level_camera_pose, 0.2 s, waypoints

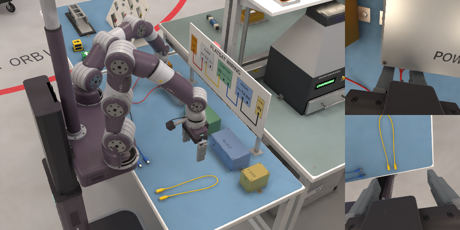R 88 1033 976, 0 100 0, 45 0 -90, 94. L -46 1301 1690, -2 100 -2, 47 0 -88, 31. Base. Camera 1349, 1 67 74, 100 -1 0
R522758494500600500545500410094 L488825673498600498547500412031 B500500500

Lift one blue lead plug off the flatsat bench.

L486819671497600498547500412031
